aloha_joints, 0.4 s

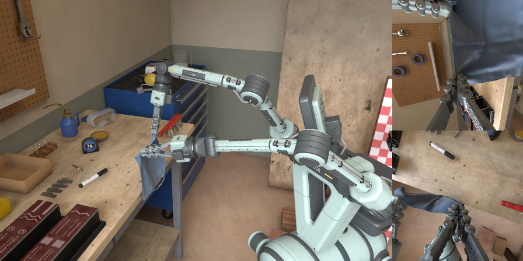R joints 142 -9 118 72 46 86 -12, 572 -432 331, 22 -1 -98, -62 -77 -13, 2. L joints 131 -7 -120 82 37 -26 -153, 657 -298 318, 73 -65 -23, -25 6 -97, 1. Torso joints 246. Camera 979 731 926, -40 -80 -44, -89 45 0
[2.292, -0.122, -2.097, 1.428, 0.653, -0.449, -2.678, 0.01, 2.485, -0.165, 2.059, 1.257, 0.812, 1.508, -0.208, 0.01, 0.246]

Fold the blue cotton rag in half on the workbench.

[2.204, -0.159, -2.083, 1.318, 0.580, -0.420, -2.666, 0.00, 2.458, -0.127, 2.073, 1.210, 0.809, 1.483, -0.164, 0.00, 0.246]
